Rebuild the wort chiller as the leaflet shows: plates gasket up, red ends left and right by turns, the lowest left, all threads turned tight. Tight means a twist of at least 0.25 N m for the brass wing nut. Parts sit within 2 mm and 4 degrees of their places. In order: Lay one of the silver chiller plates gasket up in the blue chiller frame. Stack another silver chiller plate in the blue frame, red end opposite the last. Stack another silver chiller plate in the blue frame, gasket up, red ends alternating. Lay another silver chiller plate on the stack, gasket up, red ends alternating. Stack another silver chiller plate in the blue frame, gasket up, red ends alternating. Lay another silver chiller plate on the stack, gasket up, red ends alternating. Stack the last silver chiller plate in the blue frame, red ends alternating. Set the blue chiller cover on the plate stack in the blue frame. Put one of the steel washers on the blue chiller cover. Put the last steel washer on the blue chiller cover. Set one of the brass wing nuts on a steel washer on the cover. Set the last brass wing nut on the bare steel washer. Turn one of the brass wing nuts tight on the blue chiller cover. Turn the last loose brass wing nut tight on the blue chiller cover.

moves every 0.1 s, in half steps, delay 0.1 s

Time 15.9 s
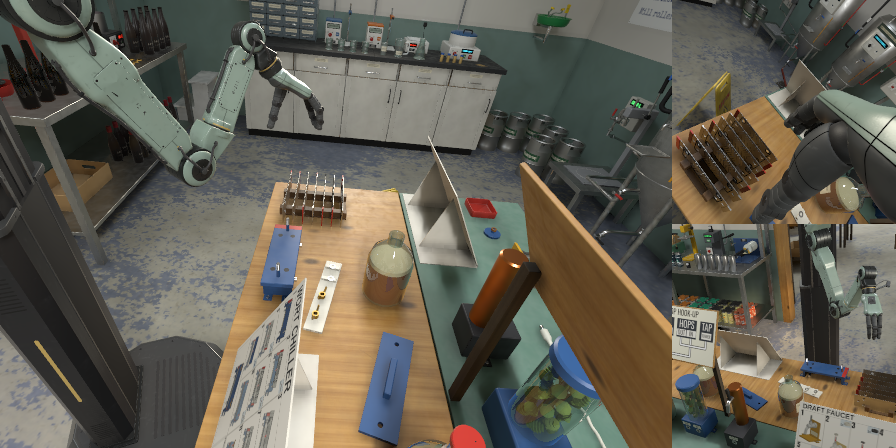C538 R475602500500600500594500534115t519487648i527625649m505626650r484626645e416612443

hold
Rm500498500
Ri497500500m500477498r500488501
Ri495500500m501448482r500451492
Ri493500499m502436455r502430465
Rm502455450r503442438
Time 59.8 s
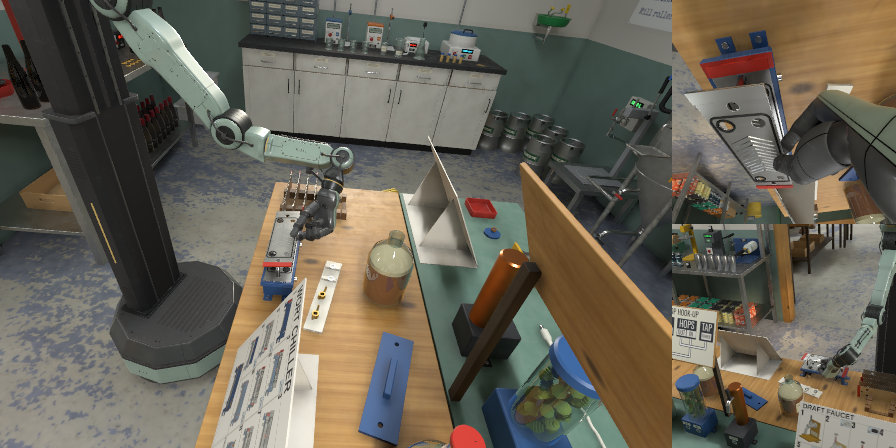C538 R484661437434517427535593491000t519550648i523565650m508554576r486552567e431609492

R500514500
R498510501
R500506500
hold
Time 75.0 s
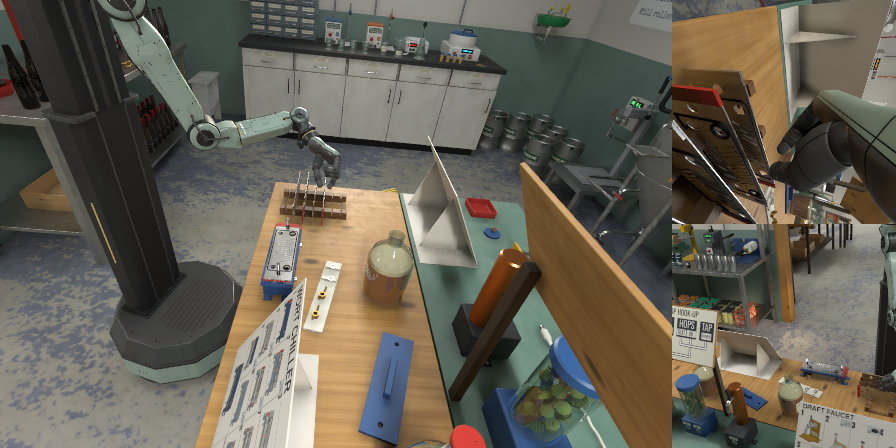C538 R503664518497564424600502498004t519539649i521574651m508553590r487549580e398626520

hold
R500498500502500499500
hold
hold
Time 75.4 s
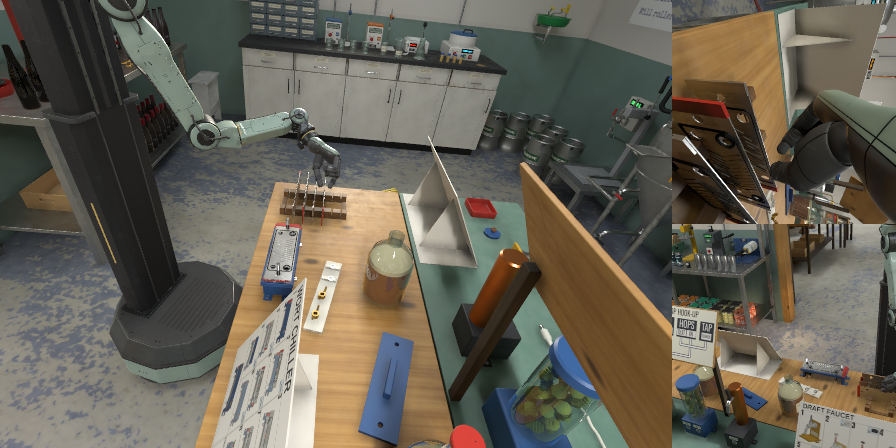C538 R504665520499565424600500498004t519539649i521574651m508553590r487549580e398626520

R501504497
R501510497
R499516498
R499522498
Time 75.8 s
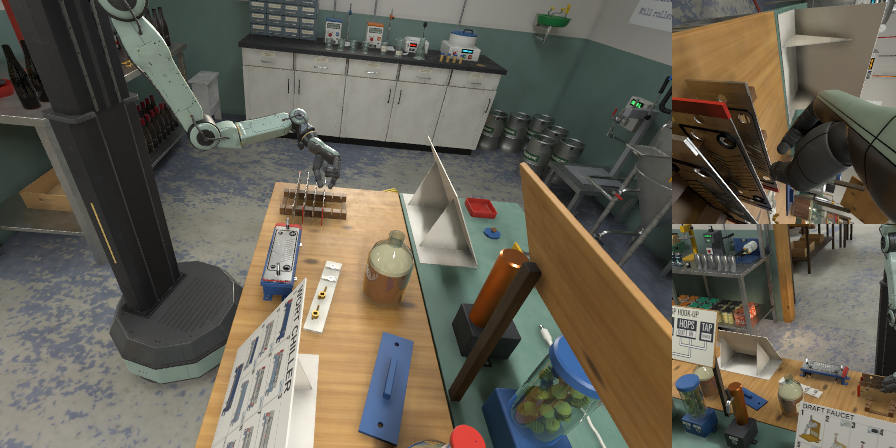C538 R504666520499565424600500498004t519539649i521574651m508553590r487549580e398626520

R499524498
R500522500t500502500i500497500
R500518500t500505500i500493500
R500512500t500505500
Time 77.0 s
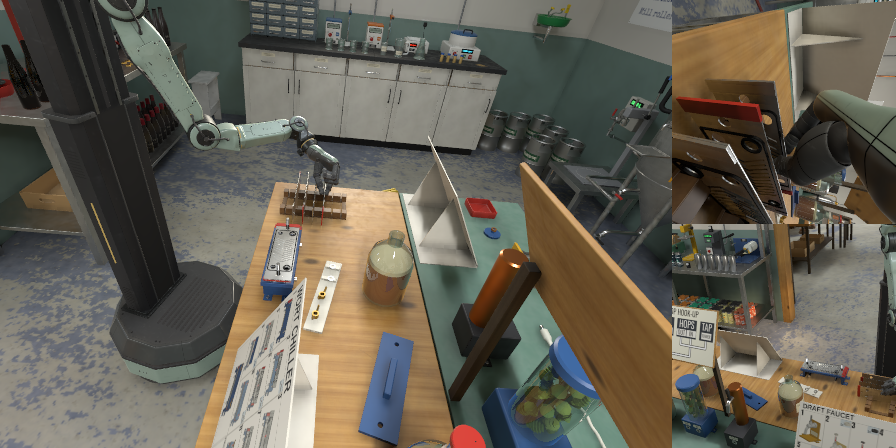C538 R504672519499565424600500498000t519547648i522563650m508553587r487549577e398626520

R498494501m500500496r500500497
R498488501m500500496r500500497
R500474500m500500496r500501497
R501460497m500500496r500501497
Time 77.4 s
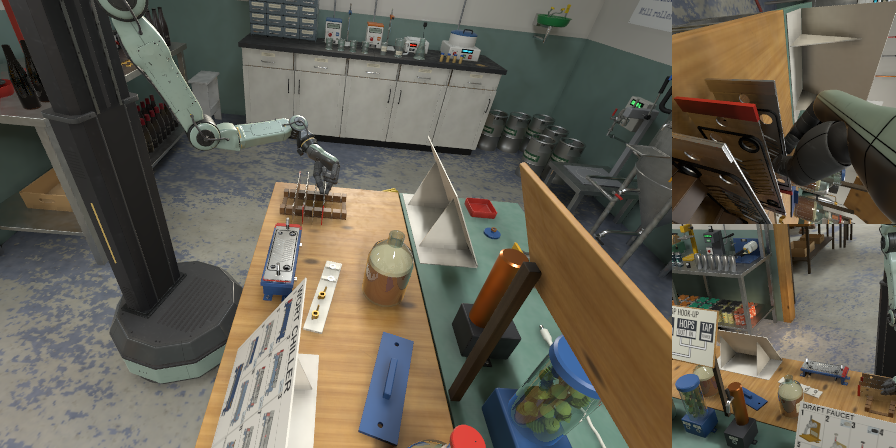C538 R504671519499565424600500498000t520547648i522563650m508553582r487549573e398626520

R505450485500500507500
R513446471500502514500i506468484m501500497r500501497
R523450450502502522500
R528458431503502531500m500501498r500501498
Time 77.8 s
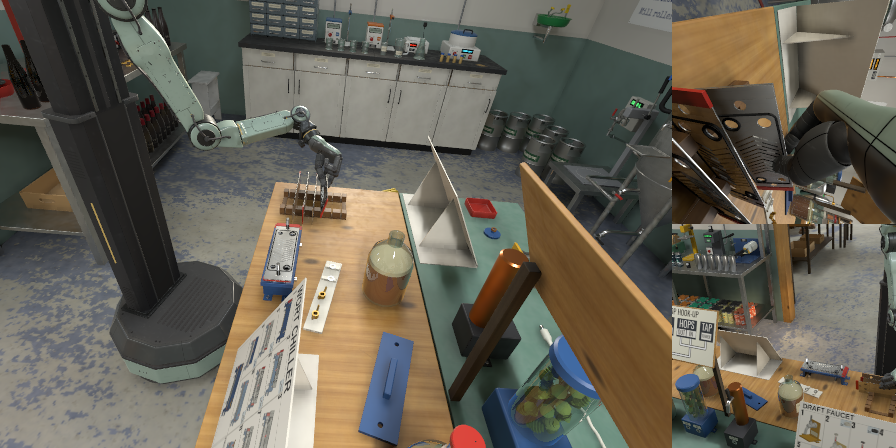C538 R505660515494565424600507498000t518548648i523563650m508553577r487550569e403624519

R527462419502502537500
R520466415502502537500
R510470414502502537500
R502472412500502538500
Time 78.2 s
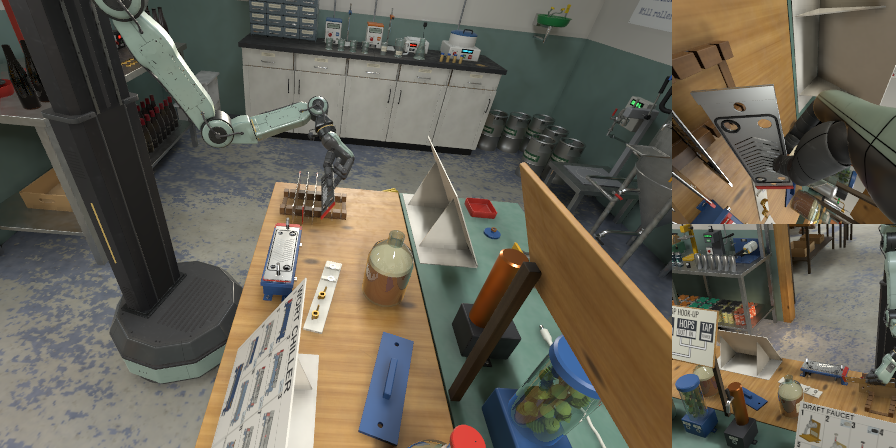C538 R509653499478563425595531497000t518548648i523563650m508554576r487551568e413620516

R492478411497500537500
R482484410497500537500
R470490410497500537500t506530486r500501499
R461498411497500537500
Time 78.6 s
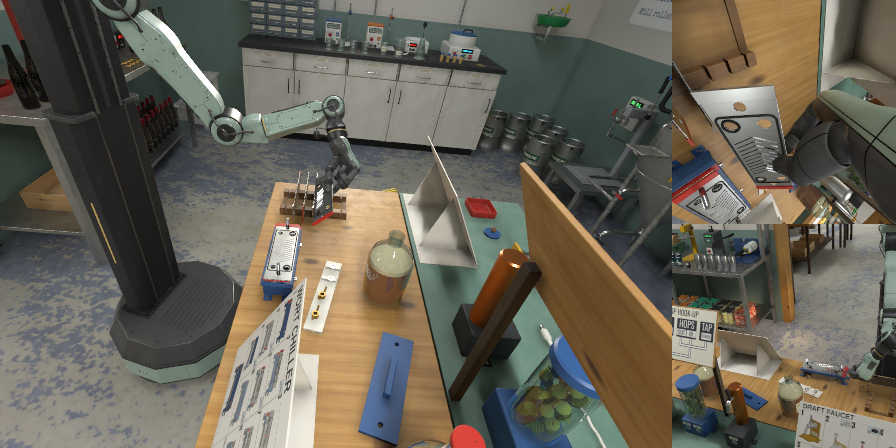C538 R506647476458551425580560496000t518548648i523563650m508554576r487551568e424614508

R452508412497500537500
R448514412494500536500
R447522415497502537500
R449530419499502536500
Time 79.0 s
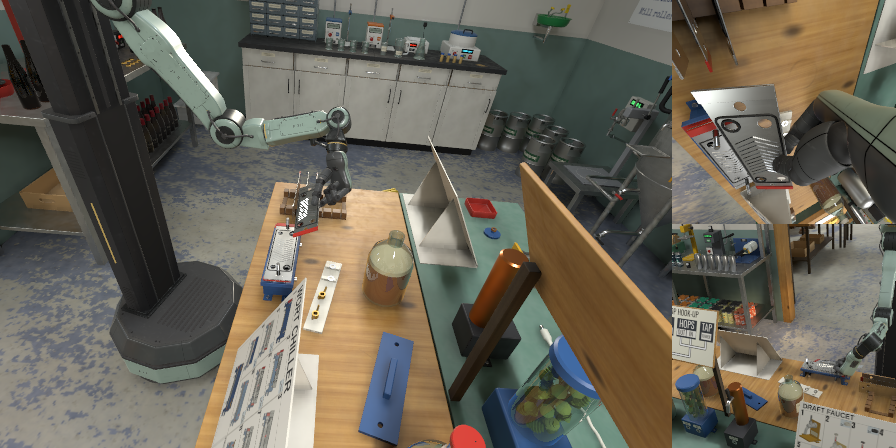C538 R496648459447537424563578495000t519548648i523563650m508554576r487552567e425613502

R455536424499500536500
R460538433501500535500
R474530450501500525500
R485520469502500515500
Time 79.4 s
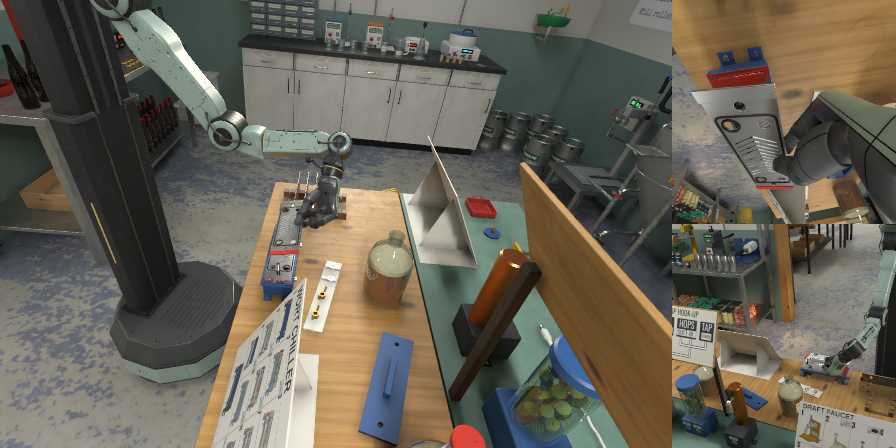C538 R485655441438521424538592494000t519548648i523563651m508554576r487552567e428611495

R492510486503500508500t507530486
R498502497
hold
hold
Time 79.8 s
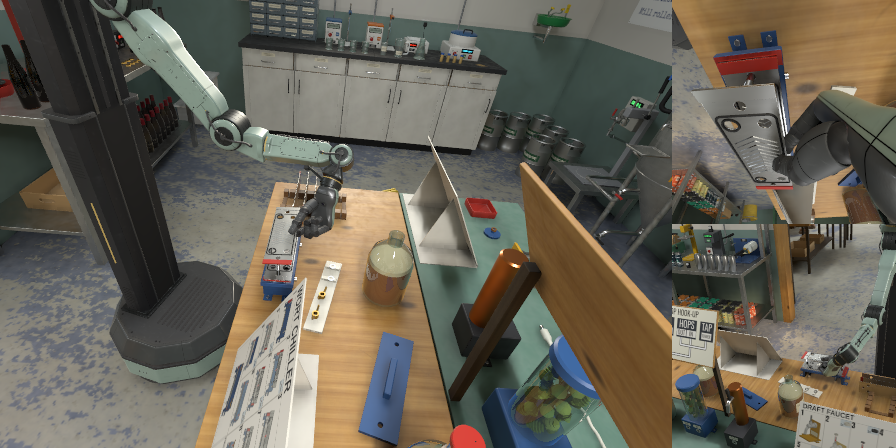C538 R483658437437517425531595495000t519548648i523563651m508554576r487552567e429610493

R500502500499500498500
R500504500498500497500
R500508500498500497500
R500512500497500495500
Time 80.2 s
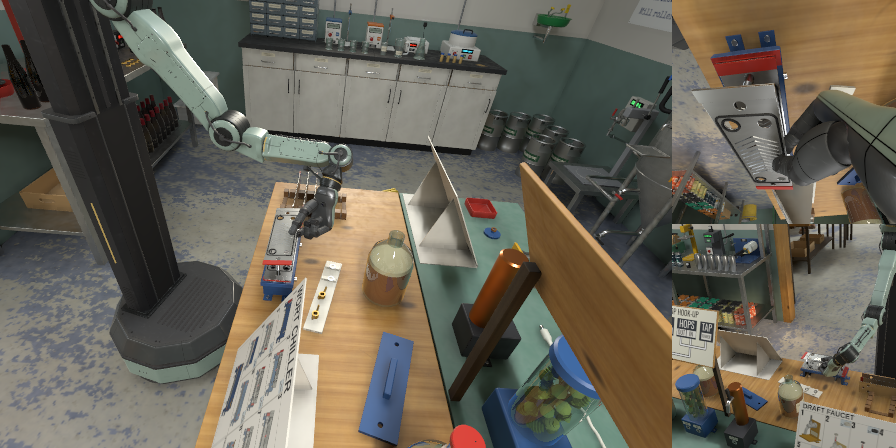C538 R483659437437518424533594494000t519548648i523563651m508554576r487552567e429610493

R500514500
R500514500497500499500
R500514500
R500514500
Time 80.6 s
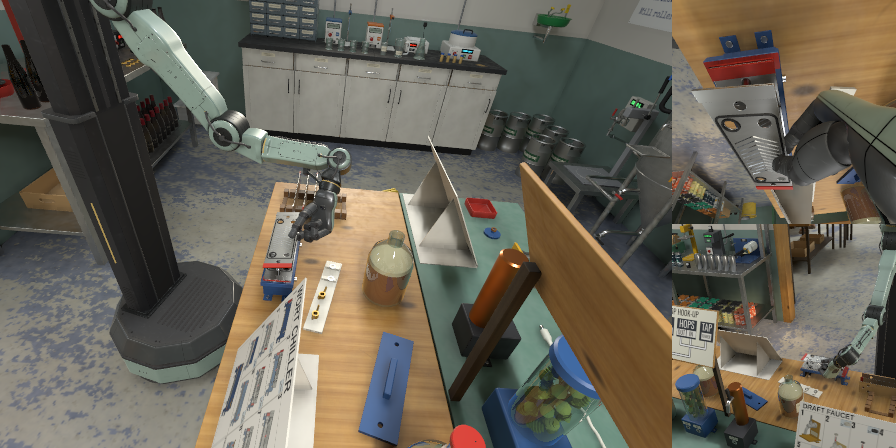C538 R483662437437517424534594492000t519548648i523563651m508554576r487552567e428611493

R500510500
R500506500
Rt508531486i506468484
R500500500
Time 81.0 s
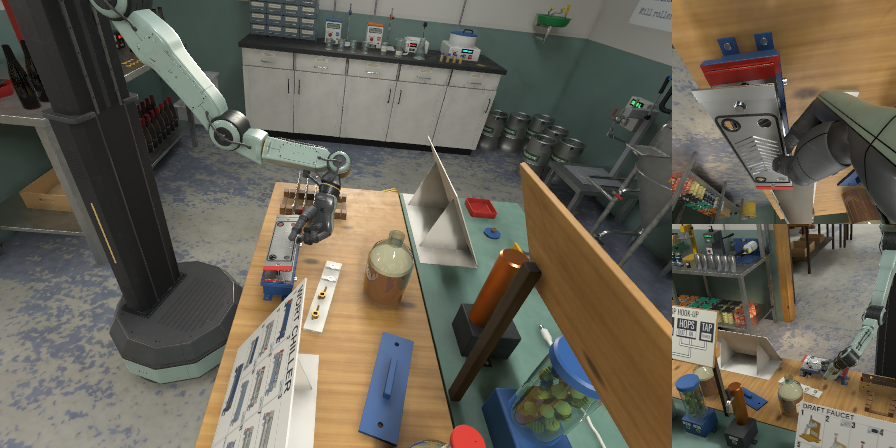C538 R483664437437517424534594492000t519548648i523563650m508554576r487552567e429610493

R500500500
hold
hold
R500500500501500497500
R500502500501500494500
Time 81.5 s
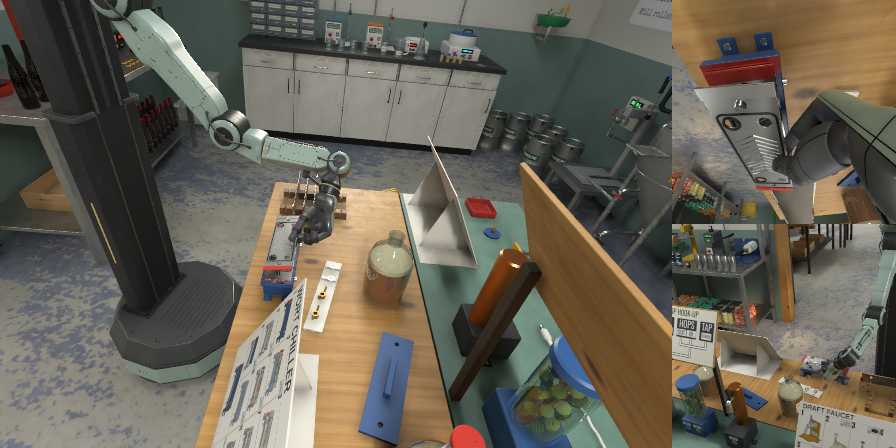C538 R483664437437517424535594493000t519548648i522563650m508554576r487552567e429610493

R498504501501500490500
R498506501501500487500t506524490i504475489
R498506501501500487500t502508497i501491497
R497506499501500487500t500499500i499500500
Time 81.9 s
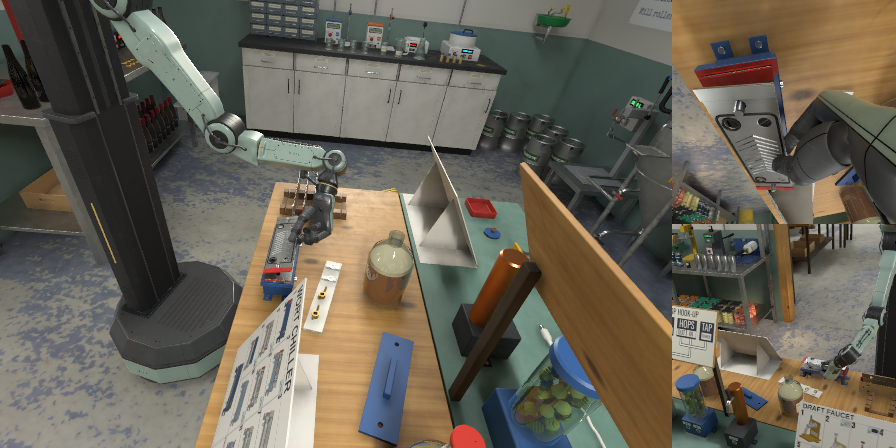C538 R483665437439523424542590494000t519548648i524563651m508554576r487552567e425613493

R499504498501500490500i499500500
R499502498500500493500t500499500i500500499
R500502500i500500499
Rt500498500i500503499
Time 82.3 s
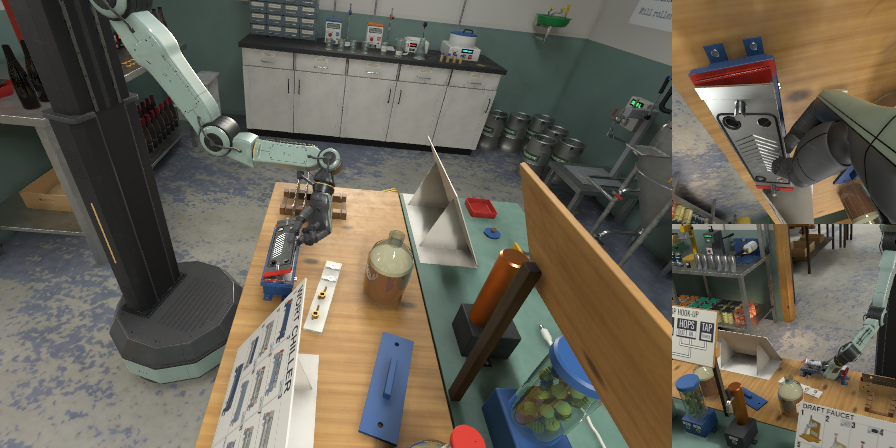C538 R483667437441528425549587494000t519545648i522565651m508554576r487552567e421616493

Rt500494500i499508499m500499503r500498504
Rt501494500i499509499m500497505r500497507
Rt501497500m500499508r500497508
Ri499504500m500500505r500499507
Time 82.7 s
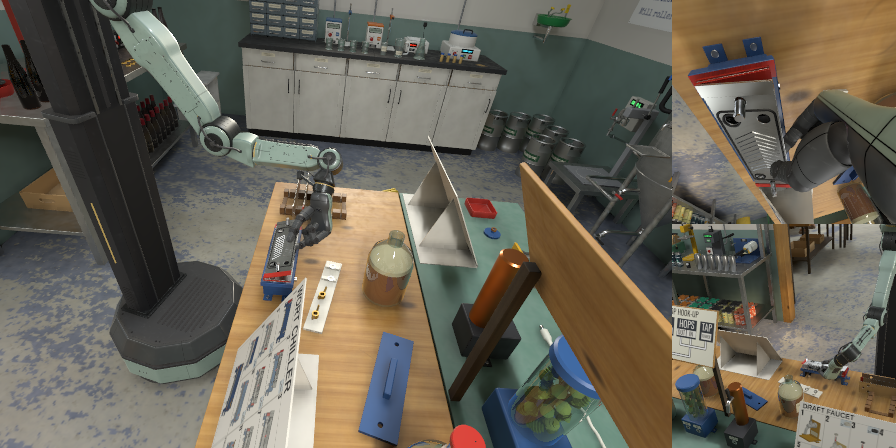C538 R483667437441528425548587494003t519540648i521573649m508552580r487549572e421616493

Rm500500503r500500505
R503500501m500500503
R508500502i500501501r500500502
R517500504m500500503
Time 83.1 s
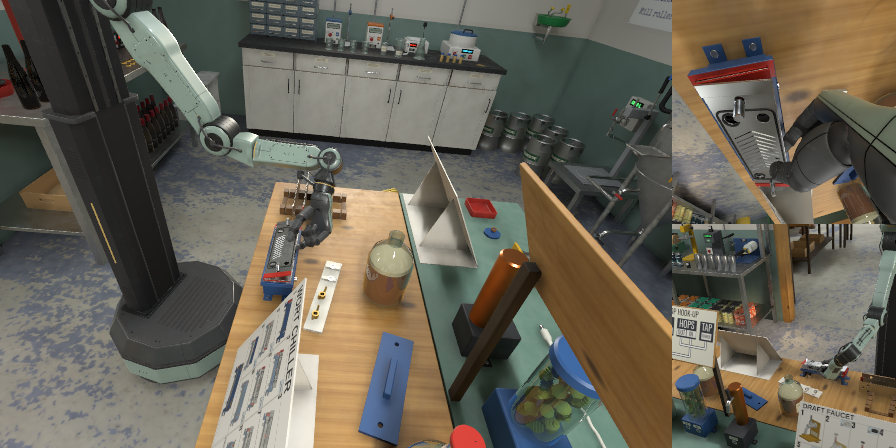C538 R483666437441528425548587494004t520540648i521574649m508552585r487549579e421615493

R523498507i500500501m500500503
R528494515500500496500
R530490526501500490500t500501500m500501502
R522488547503498482500t500505499i500495499m500501500r500500499
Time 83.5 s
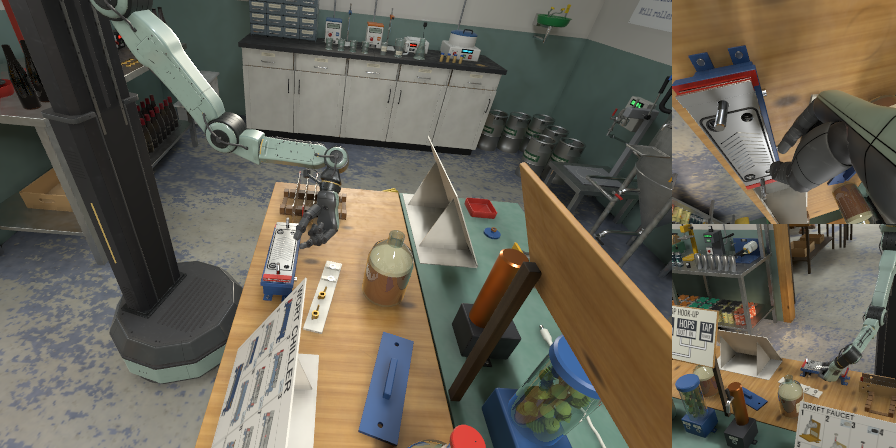C538 R490666441441530425551586494004t520540648i521575650m508552589r487549579e426612494

R518486567502498473500t500501500i500498500m500501501r500500501
R511486582500498467500t500498500r500500501
R509486591501498464500t500497501
R506486597501500464500
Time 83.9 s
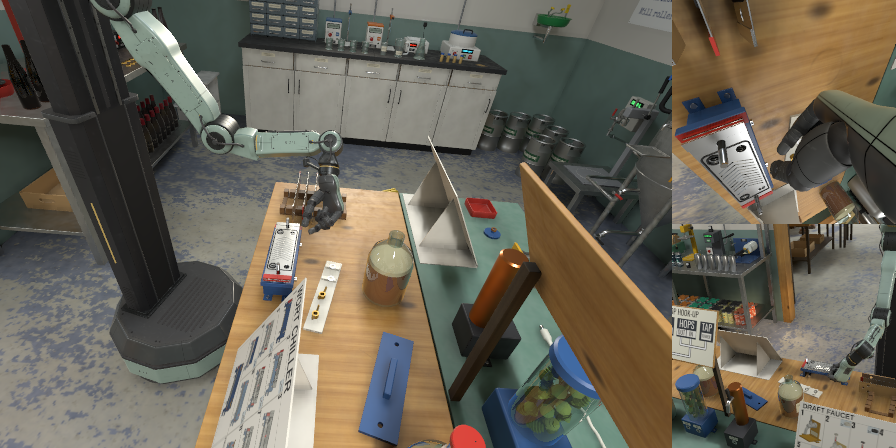C538 R493663455450542424568573496003t520541648i521573650m508553590r487548580e420617500

R507488602501500464500
R506490605498500463500
R505492606498500463500
R501494608498498463500
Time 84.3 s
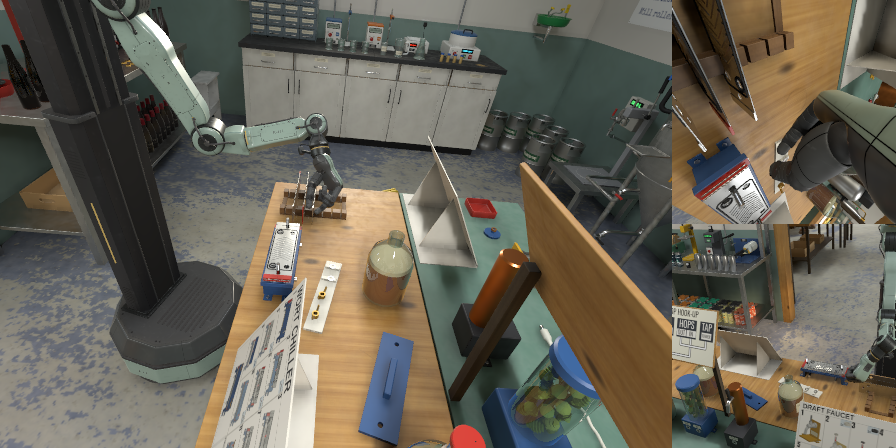C538 R496661481467556424588547497004t520540649i521573650m508553590r487549580e406624509

R500498606498498463500
R499504604500498462500
R497508601501498464500
R492514592502500466500
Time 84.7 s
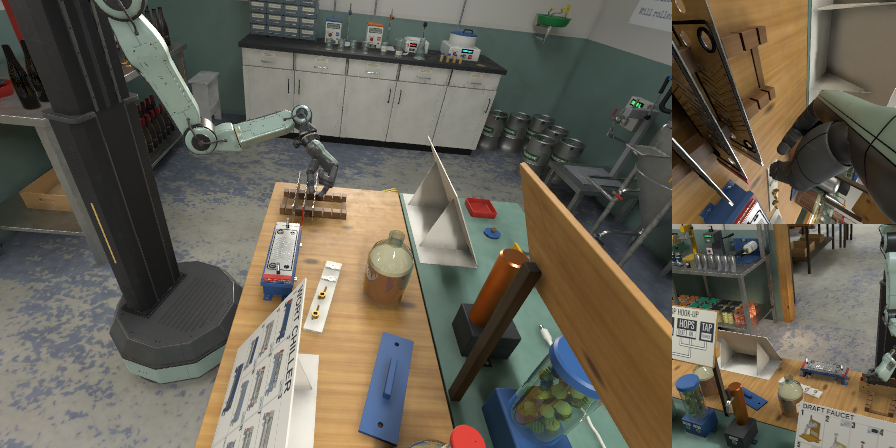C538 R496661502484562423597523498004t520540649i521573650m508553590r487549580e398627514

R491516584503500467500
R490516560501500476500
R494512536502500485500
R498506515502500492500
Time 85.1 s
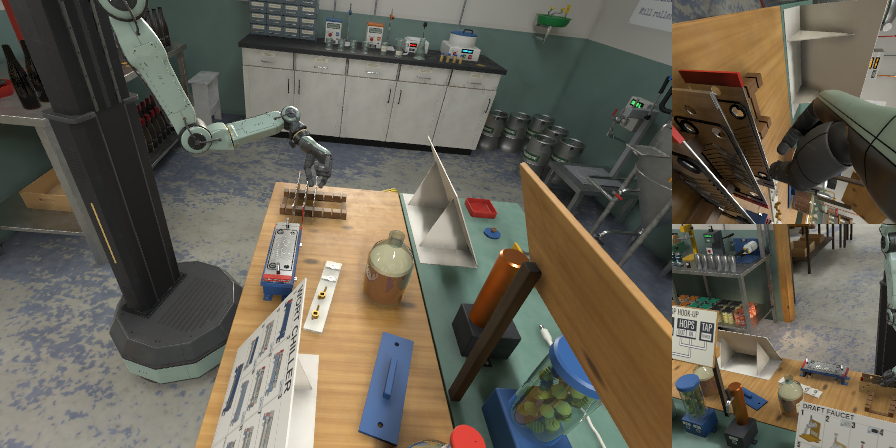C538 R495664518498565424600502498004t520540649i521573650m508553590r487549580e392628517

R500502504
hold
hold
R499504498
R499508498
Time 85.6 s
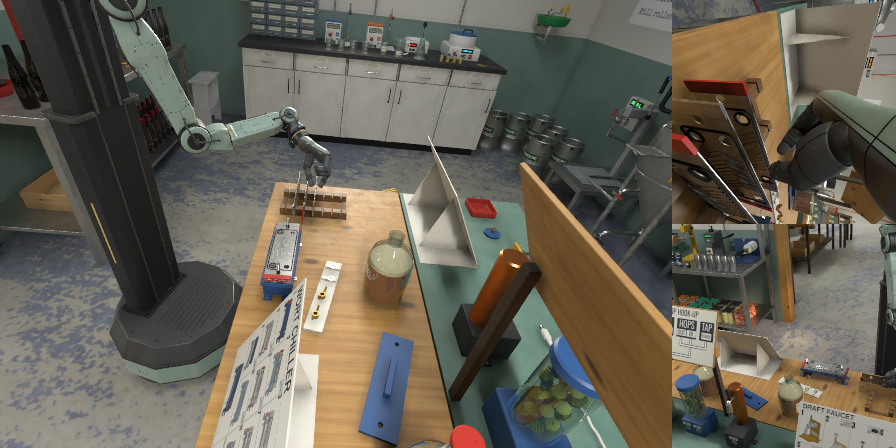C538 R495665520499566425600499498004t520540649i521573650m508553590r487549580e391628517

R499514498
R500520500
R498524501
R498524501t500503500i500498500
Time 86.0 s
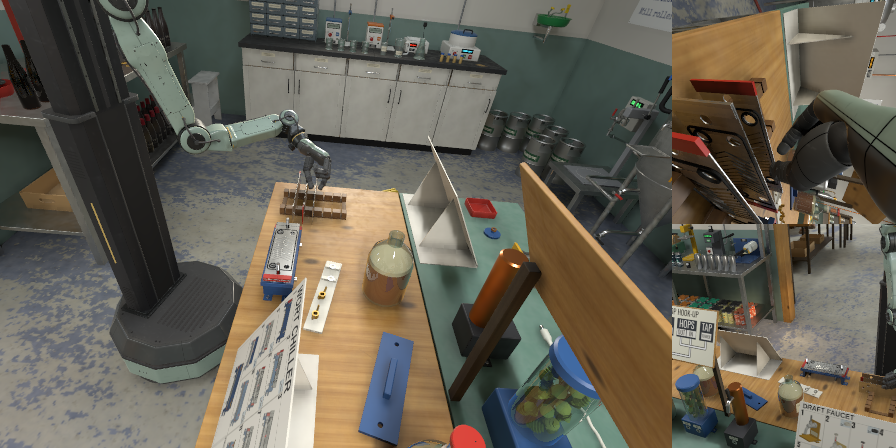C538 R495668520499566425600500498004t520540649i521573650m508553590r487549580e391628517

R499518498t500506500i501495500
R502510499t500506500i501494500
R500506500t500506500i501494500
Rt500505500i501494500
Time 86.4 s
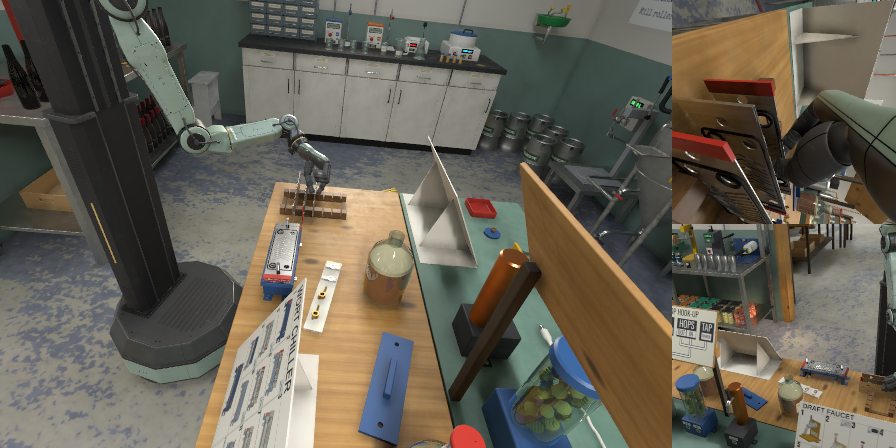C538 R495672520499566425600500498000t520544649i522568651m508553590r487549580e391628517

Rt500503499i500496499r500500499
Rt501514495i502485494m500500497r500500497
Rt503525489i505475488m500499496r500500496
Rt504531485i506470484r500500496
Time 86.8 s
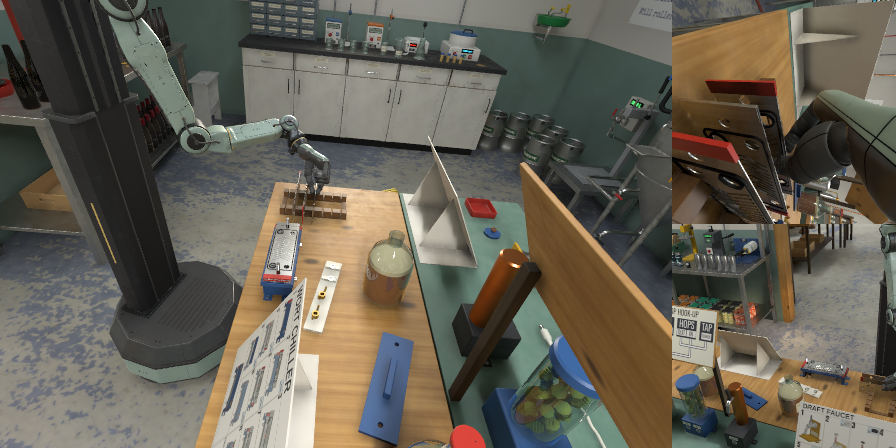C538 R495673520499566425600500498000t520547649i522565650m508553589r487549579e391628517

Rm500500496r500500497
R500498500t504531486i506469484m500500496r500500497
R500494500m500500496r500500497
R500486500m500500496r500501497
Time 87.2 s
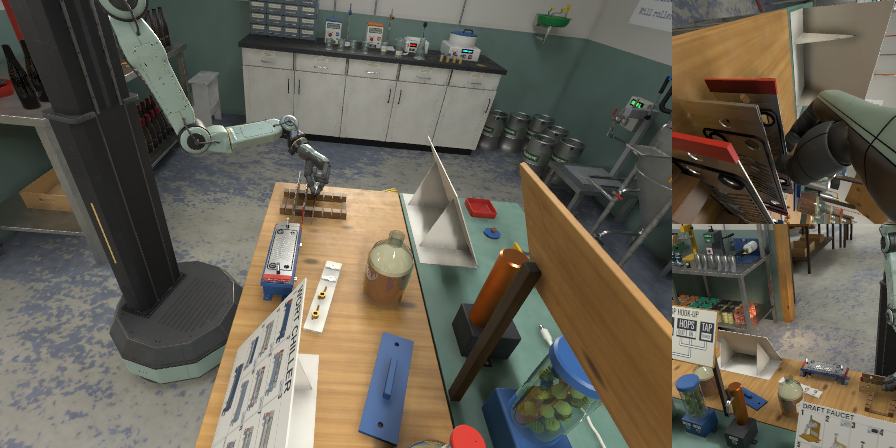C538 R495673520499566425600500499000t520549648i522564650m508552583r487549574e391628517

R500472500m500500496r500501497
R501460497499500503500
R507452484500500507500m500501497r500501497
R516448469500502514500
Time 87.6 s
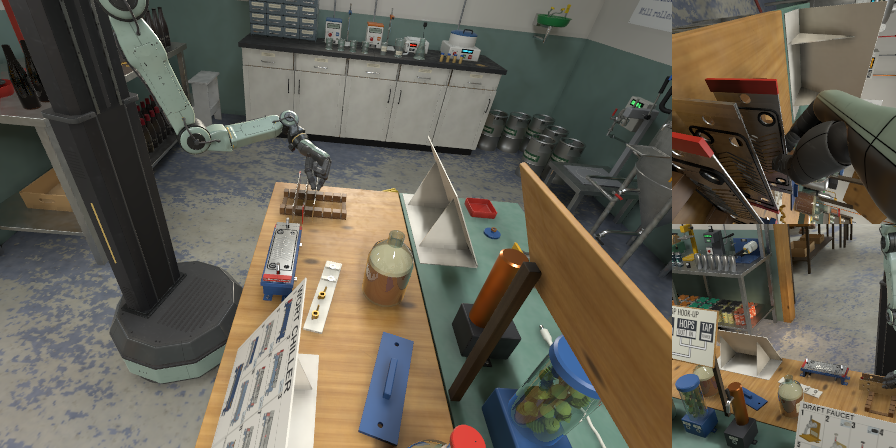C538 R495666519498566424600501499000t520549648i523564650m508552578r487550570e392628517

R527450448500504523500
R534456427502504529500m500501499r500501499
R532462412501504535500
R526464406502504537500
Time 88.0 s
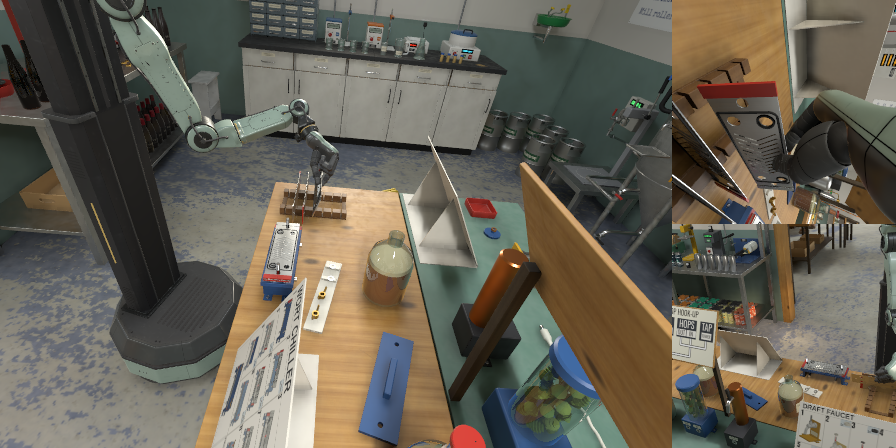C538 R500656508487565425599517497000t519549648i523564650m508554577r487551568e400626517

R518468404503504538500
R508472403502502537500
R496478403502500537500
R486486402502500537500
